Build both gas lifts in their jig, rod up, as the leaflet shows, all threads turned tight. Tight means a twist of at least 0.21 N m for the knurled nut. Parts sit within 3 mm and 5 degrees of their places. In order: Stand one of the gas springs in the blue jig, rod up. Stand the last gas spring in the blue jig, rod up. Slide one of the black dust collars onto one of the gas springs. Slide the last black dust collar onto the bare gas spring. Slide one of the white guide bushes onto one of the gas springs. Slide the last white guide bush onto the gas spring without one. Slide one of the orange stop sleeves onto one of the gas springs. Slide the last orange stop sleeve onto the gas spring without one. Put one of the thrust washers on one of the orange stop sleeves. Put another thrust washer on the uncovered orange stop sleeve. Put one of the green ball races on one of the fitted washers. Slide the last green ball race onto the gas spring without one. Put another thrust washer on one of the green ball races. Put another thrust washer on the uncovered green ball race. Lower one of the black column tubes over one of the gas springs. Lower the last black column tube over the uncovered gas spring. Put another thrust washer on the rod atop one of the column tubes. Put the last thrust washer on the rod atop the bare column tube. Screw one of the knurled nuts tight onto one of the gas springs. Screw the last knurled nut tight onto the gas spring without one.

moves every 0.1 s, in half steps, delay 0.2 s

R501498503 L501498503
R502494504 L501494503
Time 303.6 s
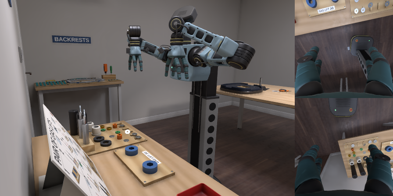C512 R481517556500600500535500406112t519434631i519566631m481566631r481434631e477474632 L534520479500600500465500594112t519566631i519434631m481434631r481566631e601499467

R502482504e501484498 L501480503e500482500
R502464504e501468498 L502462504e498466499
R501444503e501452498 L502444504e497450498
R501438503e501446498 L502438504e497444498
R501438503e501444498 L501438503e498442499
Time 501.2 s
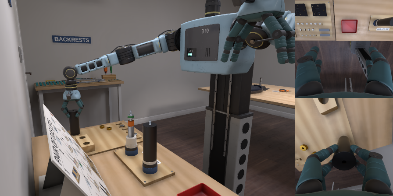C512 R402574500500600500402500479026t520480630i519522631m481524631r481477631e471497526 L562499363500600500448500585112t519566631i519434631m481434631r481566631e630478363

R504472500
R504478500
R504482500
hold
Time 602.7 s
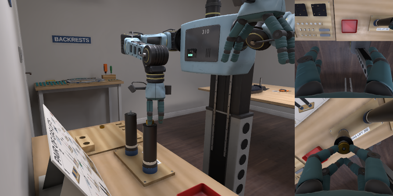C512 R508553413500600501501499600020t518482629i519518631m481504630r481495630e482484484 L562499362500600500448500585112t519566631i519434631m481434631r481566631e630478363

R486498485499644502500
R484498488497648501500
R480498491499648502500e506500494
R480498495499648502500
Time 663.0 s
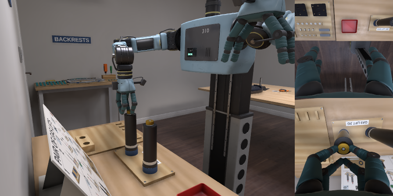C512 R479553443501600499538499407020t518482629i519517631m481503629r481494629e469486518 L562499362500600500448500585112t519566631i519434631m481434631r481566631e630478363

R510498527501660498500e500510519
R515498525501660498500e500508519
R520498521501662498500e501508514
R522498518503662499500e501510510
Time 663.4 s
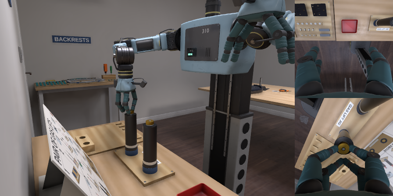C512 R479553446501600500463500407020t518482629i519517631m481503629r481494629e469488522 L562499362500600500448500585112t519566631i519434631m481434631r481566631e631478363

R525498513503662499500e501512505
R526498506503660499500e502512497
R528498500500660500500
R526498495500660500500
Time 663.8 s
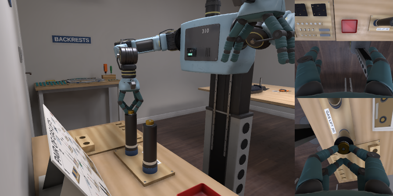C512 R482553449500600500405500470020t518482629i519517631m481503629r481494629e469489524 L562499362500600500448500585112t519566631i519434631m481434631r481566631e630478363

R524498491500648500500
R518498490501624498500
R511496493498588499500e502506489
R506498497498552499500
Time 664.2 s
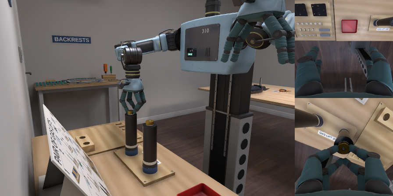C512 R486553448500600500421500561020t518482629i519517631m481503629r481494629e469492523 L562499362500600500448500585112t519566631i519434631m481434631r481566631e630478363

hold
hold
hold
hold
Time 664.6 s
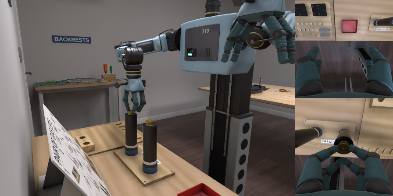C512 R487553447501600500442500582020t518482629i519517631m481503629r481494629e470493522 L562499362500600500448500585112t519566631i519434631m481434631r481566631e630478363

R502496501t500524489i500462476m500468475r500532476
R501494503500496500500t500509497i500485494m500488493r500512493
R497494505500476500500t500499500i500501500m500501500r500499500
R492496509500448500500t500497500i500503500m500503500r500497500
R486496512498408499500t500496500i500504500m500505500r500496500
R482498515498376499500t500492501i500506500m500517501r500487501
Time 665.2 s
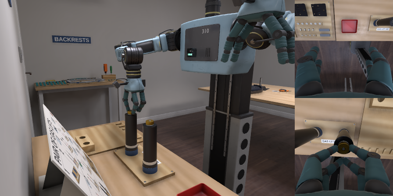C512 R487553447501600500440500580023t518480630i519519631m481504629r481492629e470493522 L562499362500600500448500585112t519566631i519434631m481434631r481566631e630478363

R478498513497354501500t501492501i500506500m500518502r500486502e496482514
R476500509497344501500t501497501i500502500e497480505
R476500502499340502500t500503501e496480502
R476500497500340500500t500504500m500504500r500497500e498486496
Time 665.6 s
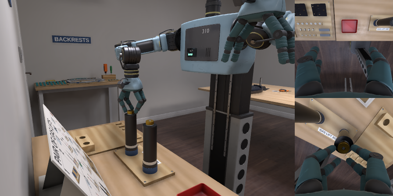C512 R485552449501600500406501534036t518473631i519525631m481517630r481482630e469491524 L562499362500600500448500585112t519566631i519434631m481434631r481566631e630478363

R479500492500340500500t500502500r500498500e498488492
R482498487500340500500e498488487
R484498484497338501500e500490481
R488498481498340499500e500488477
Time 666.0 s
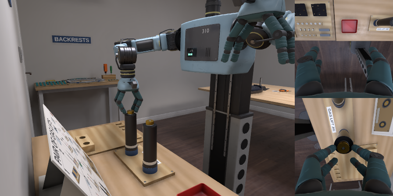C512 R481553448501600500413501450034t519475631i519525631m481524631r481476631e469488524 L562499362500600500448500585112t519566631i519434631m481434631r481566631e630478363

R494500478498340499500
R500498477499340502500
R506498478497338501500
R509498480499338502500e502492473
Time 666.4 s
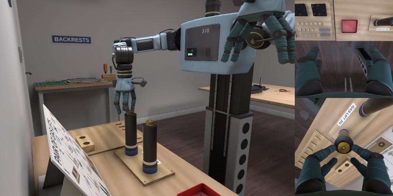C512 R479553446501600500473500404034t519475631i519525631m481525631r481475631e469487521 L562499362500600500448500585112t519566631i519434631m481434631r481566631e630478363

R515500483500340500500e502490478
R520500486499340502500e502488478
R524500491498340499500
R525498494498340499500
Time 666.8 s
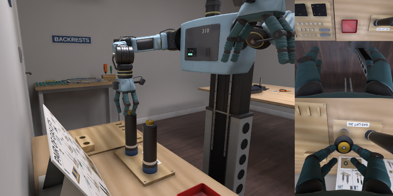C512 R479552442501600500557500418034t519475631i519525631m481525631r481475631e469486516 L562499362500600500448500585112t519566631i519434631m481434631r481566631e630478363

R525498501498340499500
R526498506497340501500e500494496
R525500513497340501500e499490502
R522500518499340502500e498488508
